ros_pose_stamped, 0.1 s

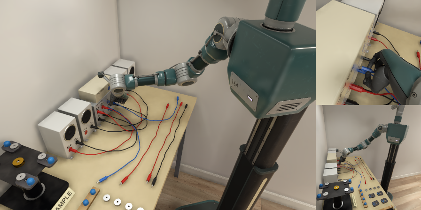R 457 -505 75, 41 -7 -91, -59 -78 -20, 1, tips 17 34 106, 19 57 108, 7 44 64, -10 42 57, -22 42 52. Base. Camera 475 440 776, -22 -77 -60, -97 25 4
pose: {position: {x: 0.4568, y: -0.5047, z: 0.0753}, orientation: {x: -0.920, y: 0.327, z: -0.212, w: 0.035}}
gripper: {position: 0.0011}
thumb: {thumb_x: 0.0170, thumb_y: 0.0344, thumb_z: 0.1058}
index: {index_x: 0.0190, index_y: 0.0565, index_z: 0.1075}
middle: {middle_x: 0.0065, middle_y: 0.0444, middle_z: 0.0639}
ring: {ring_x: -0.0101, ring_y: 0.0423, ring_z: 0.0570}
little: {little_x: -0.0215, little_y: 0.0416, little_z: 0.0517}
base: {forward: 0.0000, left: 0.0000, turn_left: 0.000}

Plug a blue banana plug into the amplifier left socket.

pose: {position: {x: 0.4639, y: -0.5082, z: 0.0768}, orientation: {x: -0.920, y: 0.327, z: -0.213, w: 0.035}}
gripper: {position: 0.0000}
thumb: {thumb_x: 0.0190, thumb_y: 0.0524, thumb_z: 0.0958}
index: {index_x: 0.0220, index_y: 0.0395, index_z: 0.0955}
middle: {middle_x: 0.0065, middle_y: 0.0442, middle_z: 0.0650}
ring: {ring_x: -0.0106, ring_y: 0.0426, ring_z: 0.0565}
little: {little_x: -0.0215, little_y: 0.0408, little_z: 0.0524}
base: {forward: 0.0001, left: -0.0001, turn_left: 0.000}
